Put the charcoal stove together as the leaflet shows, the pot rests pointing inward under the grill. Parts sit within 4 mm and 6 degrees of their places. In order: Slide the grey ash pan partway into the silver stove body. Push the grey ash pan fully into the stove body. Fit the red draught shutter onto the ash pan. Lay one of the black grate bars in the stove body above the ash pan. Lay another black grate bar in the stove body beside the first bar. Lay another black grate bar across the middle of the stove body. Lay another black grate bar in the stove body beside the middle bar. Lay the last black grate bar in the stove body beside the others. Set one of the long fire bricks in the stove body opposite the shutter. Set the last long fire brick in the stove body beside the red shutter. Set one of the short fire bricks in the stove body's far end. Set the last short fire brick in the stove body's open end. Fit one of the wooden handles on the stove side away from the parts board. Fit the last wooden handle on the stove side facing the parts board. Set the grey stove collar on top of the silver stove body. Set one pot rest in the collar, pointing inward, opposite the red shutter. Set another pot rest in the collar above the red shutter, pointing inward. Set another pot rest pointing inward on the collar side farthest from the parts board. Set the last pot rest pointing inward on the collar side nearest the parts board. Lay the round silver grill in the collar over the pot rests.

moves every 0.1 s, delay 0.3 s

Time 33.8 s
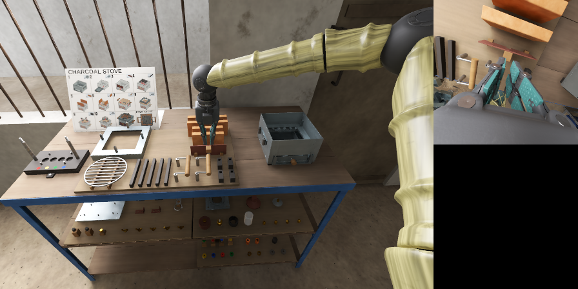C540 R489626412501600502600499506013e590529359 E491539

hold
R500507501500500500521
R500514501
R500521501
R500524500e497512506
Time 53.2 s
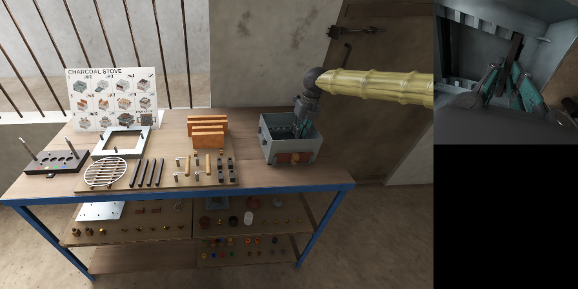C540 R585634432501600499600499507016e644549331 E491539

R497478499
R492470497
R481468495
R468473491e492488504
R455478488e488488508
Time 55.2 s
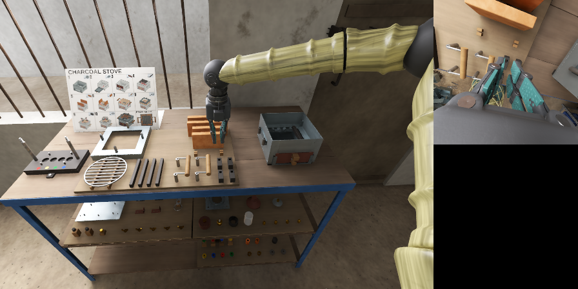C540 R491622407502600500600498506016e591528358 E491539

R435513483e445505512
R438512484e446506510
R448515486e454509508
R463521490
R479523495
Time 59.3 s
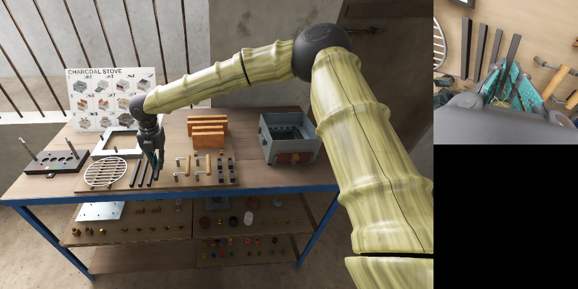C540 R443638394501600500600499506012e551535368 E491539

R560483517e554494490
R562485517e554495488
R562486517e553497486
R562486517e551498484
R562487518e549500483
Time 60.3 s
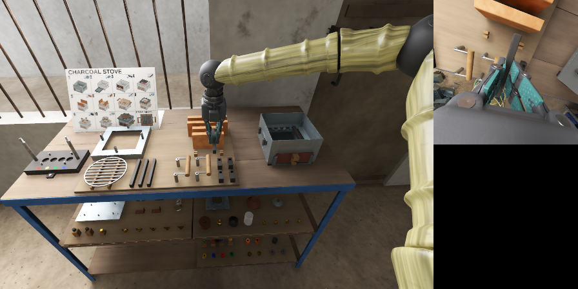C540 R501619410500600499600500506012e605529353 E491539

R562487517500499499500e536506479
R562487518e533507479
R563490518e530508480
R563494518e528510481
R562499518e526512483
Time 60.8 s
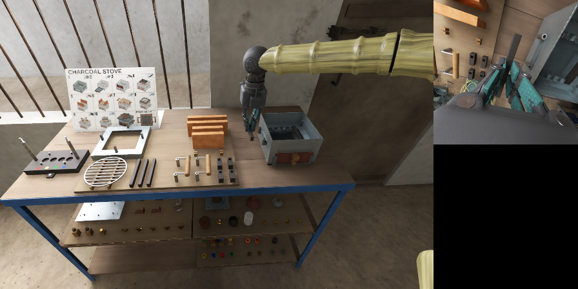C540 R535612419500600499600500507012e626533341 E491539

R561506518e523513485
R554518516e518515489
R543528513e513516494
R527533508e508516499
R513531504
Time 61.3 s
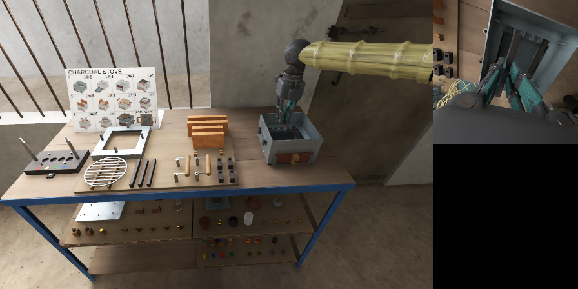C540 R568613429500600499600500507012e639540332 E491539

R503523501
R499514500
hold
R499500499
hold
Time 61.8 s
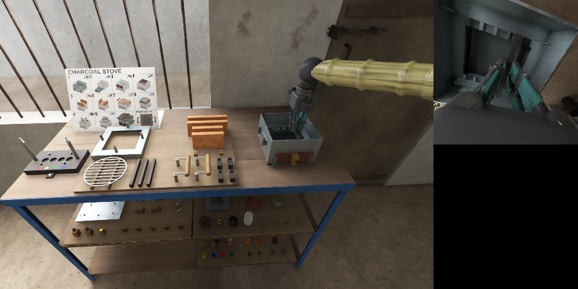C540 R578628432501600499600499507012e641545333 E491539

hold
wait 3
R498498500
hold
hold
hold
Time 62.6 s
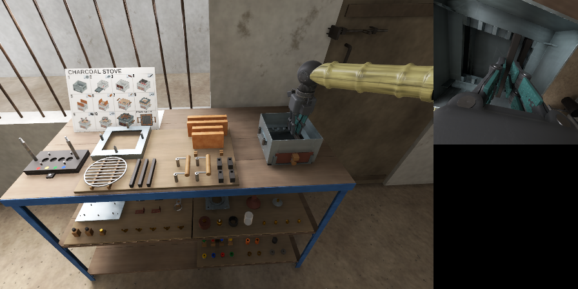C540 R578629432501600499600499507012e641545333 E491539

R500502499
R500505498
R500507498
R500508499
R500508500
R499508500
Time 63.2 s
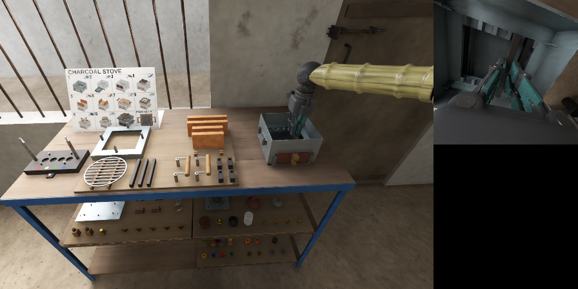C540 R578630431501600499600499507012e641546333 E491539

hold
hold
R500499499
hold
hold
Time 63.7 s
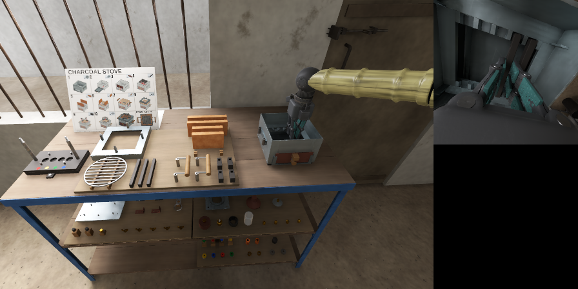C540 R578634431501600499600499507012e641547333 E491539

hold
R499500500500500499510
R499500500500500499504
hold
hold
R500495499e503503498
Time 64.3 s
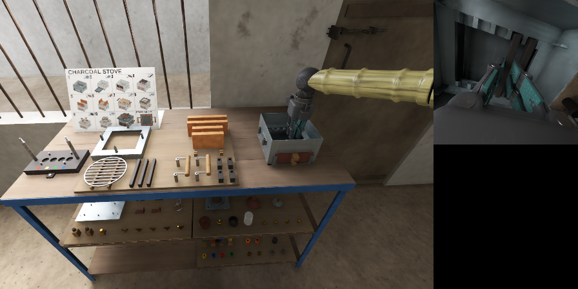C540 R578634431501600499600499507017e640547334 E491539

R499487499
R497477499
R493469498
R482468495
R467471492e491486503
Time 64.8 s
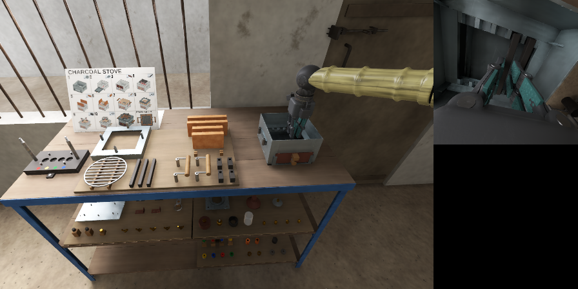C540 R578629431501600499600499507016e641546333 E491539

R453475488500500500500e485486508
R442478484e479483512
R435484482e474483516
R432493482e470485519
R432502482e467488521
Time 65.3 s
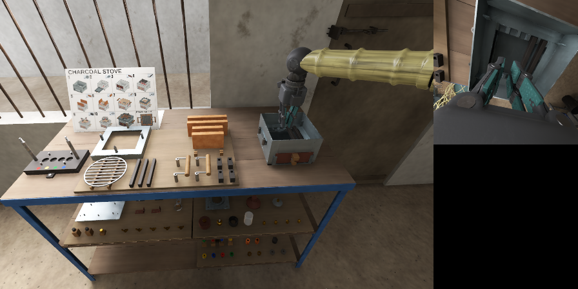C540 R559615426501600500600499506016e634537335 E491539

R433507482e465490522
R433510482e462492523
R432512482e460494523
R432512482e458496522
R433512482e456496521
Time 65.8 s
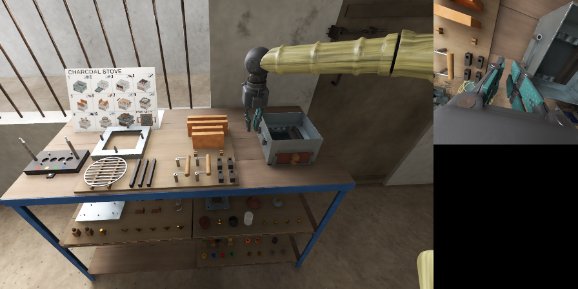C540 R523616417502600500600498506016e616531347 E491539

R434513482e452497521
R433512482e450497519
R433513482e448500518
R433513482e446502516
R433512483e444503514
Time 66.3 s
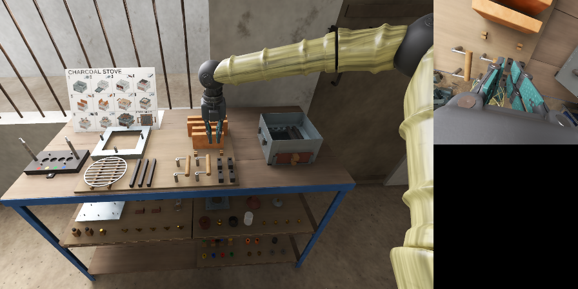C540 R488622407502600500600498506016e590528358 E491539

R433512482e443505512
R435512483e444507510
R438512483e446508507
R448515486e453509505
R463520490e465512504
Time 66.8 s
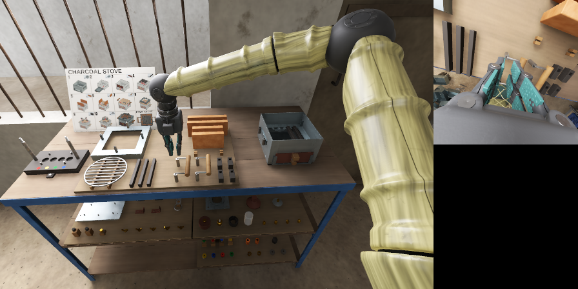C540 R456628399502600500600498506016e566529365 E491539

R479521495e479513504
R492518498
R498510500
R500505500
hold
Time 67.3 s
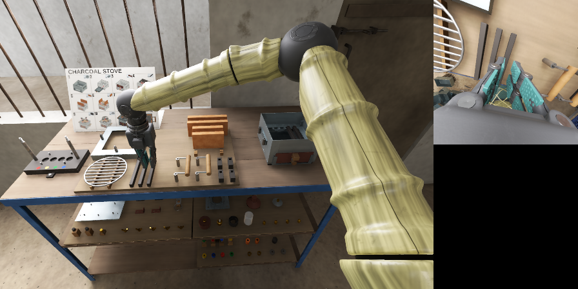C540 R435638393502600500600498506016e542536368 E491539

hold
hold
R500499500
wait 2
R501500500
hold
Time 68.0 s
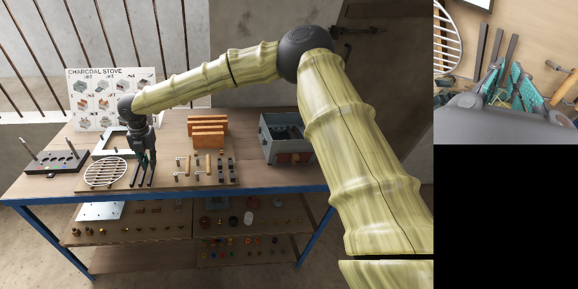C540 R435640393502600500600498506016e542536368 E491539

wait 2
R499504500500501500503
R499509500
R500514500
R500517500e499511504
R500514500e500509503
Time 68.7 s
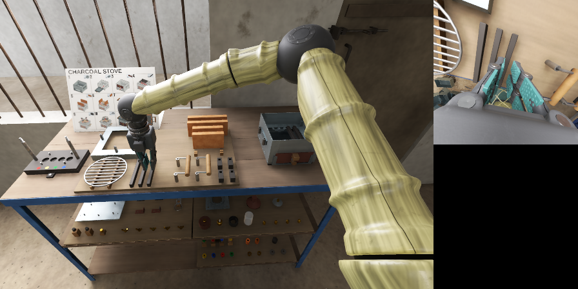C540 R435641393502600500600498506018e542537368 E491539

R500509500500500501500
hold
hold
R500500500
hold
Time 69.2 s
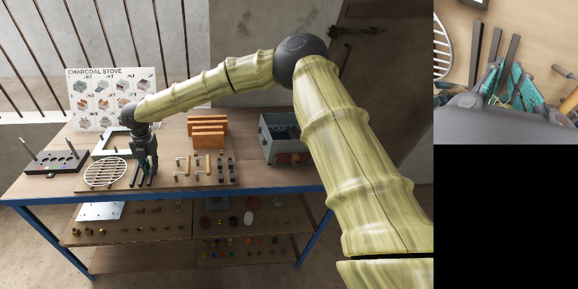C540 R435648393501600500600499506019e542541369 E491539

hold
hold
R500500500500500500481
hold
hold
hold
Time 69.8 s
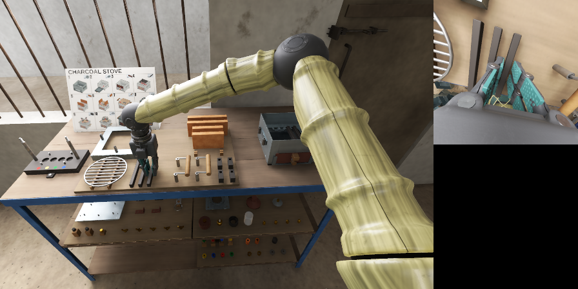C540 R435648393501600500600499506019e542541369 E491539

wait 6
R499493499
R499485499
R501474500e505487496
R505467501e510486496
R515469505e518486496
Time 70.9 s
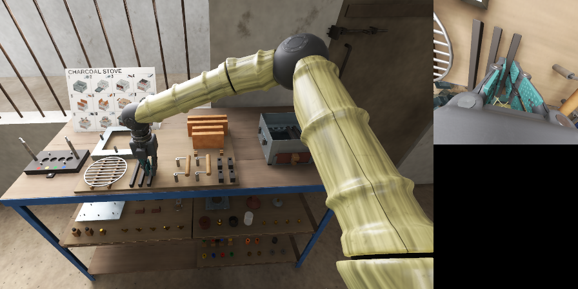C540 R435646393501600500600499506012e542539369 E491539

R528476508e528487496
R544481512e541489495
R555484515e550491494
R561485516e554494493
R561485517e553494490
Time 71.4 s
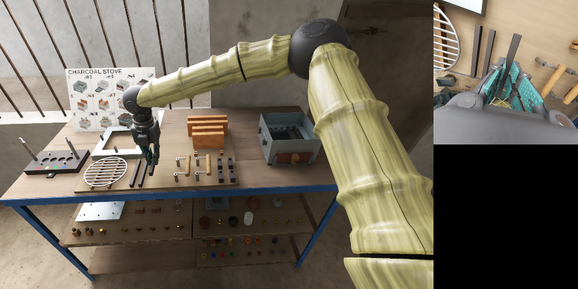C540 R443632396501600500600499506012e555532366 E491539

R561486517500500499500e552496488
R561486517e550496486
R562485518e549498485
R562486517e549500483
R562486518e546501482
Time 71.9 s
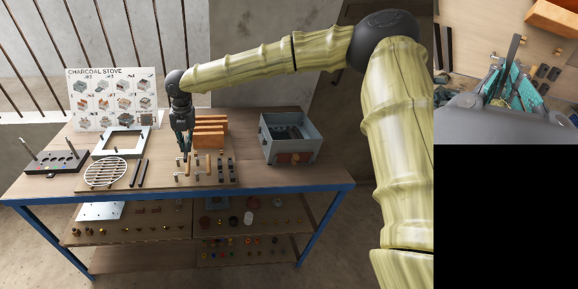C540 R475625405501600500600499506012e584529361 E491539

R562486518e543502481
R561485518500500499500e541504481
R561485517e539504480
R561485517e536504480
R562486517500499499500e534505480
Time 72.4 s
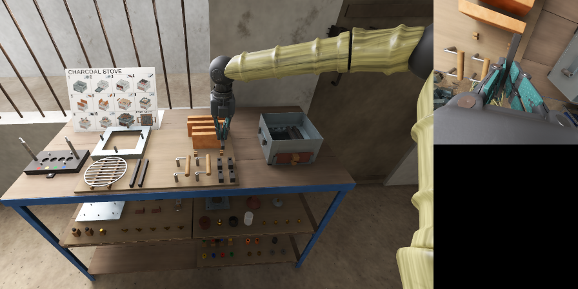C540 R505618413500600500600500506012e604529353 E491539

R562487518e532506480
R562490518500500499500e529508481
R562497517e527511483
R560504517e524512485
R552518515e519515490
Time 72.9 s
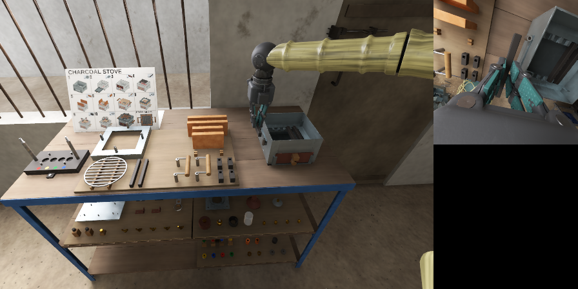C540 R542611423501600499600499507012e628534339 E491539

R541529512e514517495
R526534508e509516499
R513531504e504513502
R504522501
R500513500
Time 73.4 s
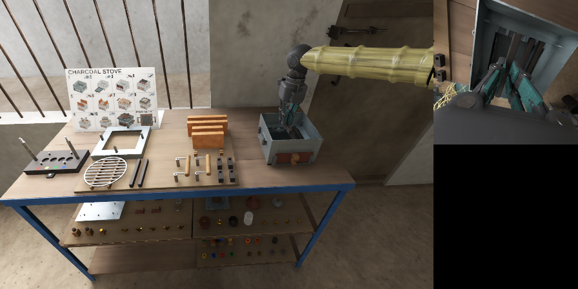C540 R569619430501600499600499506012e637542334 E491539

R499505500
hold
hold
hold
hold
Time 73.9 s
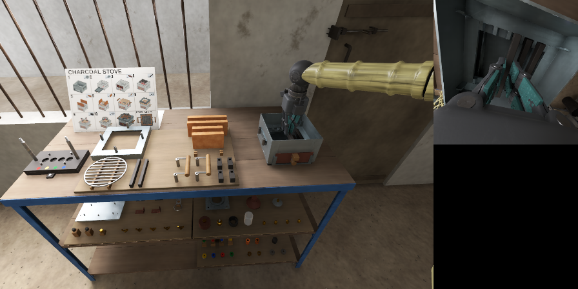C540 R571628431501600499600499507012e638544335 E491539

hold
R498498499
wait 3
R500501499
R500503499
R501504500
R501505500
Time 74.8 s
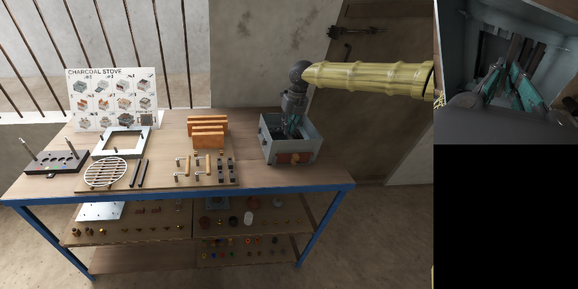C540 R571628431501600499600499506012e638544335 E491539

R500507499500500501500
R499508499
R499507499
R499505500
R499502500
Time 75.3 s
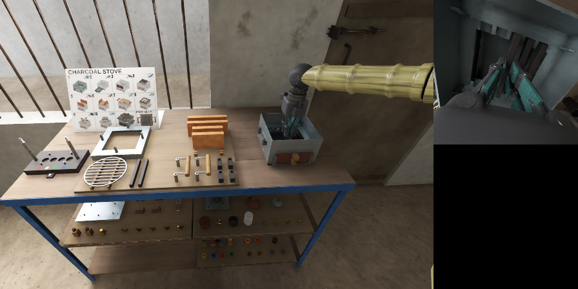C540 R572632431501600499600499506012e638546336 E491539

hold
R500499499
hold
hold
hold
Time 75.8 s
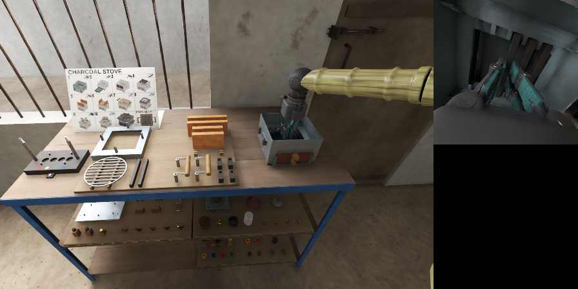C540 R571634431501600499600499507012e638546336 E491539

R499499500500500500510
R499499500500500500504
hold
hold
R499496499
R499489499e501498498
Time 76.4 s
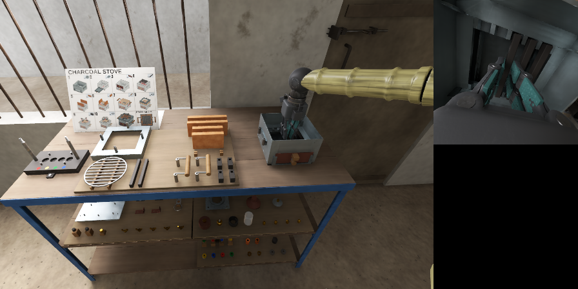C540 R572634431500600499600500507016e638546336 E491539

R498480499e501496497
R497471499e500492497
R489467497e496487499
R476467493e492486502
R460472489e485484507
